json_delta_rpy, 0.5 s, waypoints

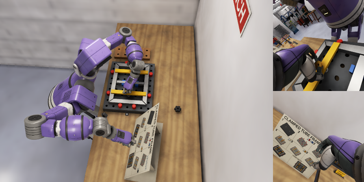R 350 -379 326, 0 0 -100, 100 0 0, 40, tips 15 19 124, 24 75 126, 7 75 126, -10 41 66. L 301 100 101, 0 0 -100, 50 86 0, 12, tips 17 -28 106, 18 -65 108, 6 -45 65, -10 -43 57. Base. Camera 486 -875 1529, -7 56 -82, 100 9 -2

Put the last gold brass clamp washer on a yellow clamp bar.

{"right": {"position": {"x": -0.1, "y": 0.1, "z": -0.1}, "thumb": {"thumb_x": -0.1, "thumb_y": 0.1, "thumb_z": 0.0}, "middle": {"middle_x": 0.0, "middle_y": 0.2, "middle_z": 0.0}, "ring": {"ring_x": 0.0, "ring_y": 0.3, "ring_z": -0.2}}, "left": {"position": {"x": -0.5, "y": -0.2, "z": -13.0}, "grip": 0.08, "thumb": {"thumb_x": 0.4, "thumb_y": -1.8, "thumb_z": -1.3}, "index": {"index_x": 0.6, "index_y": 4.2, "index_z": -1.5}, "middle": {"middle_x": 0.0, "middle_y": -0.1, "middle_z": 0.0}, "ring": {"ring_x": 0.0, "ring_y": -0.1, "ring_z": 0.0}}, "base": {"forward": 0.0, "left": 0.1, "turn_left": 0.0}}
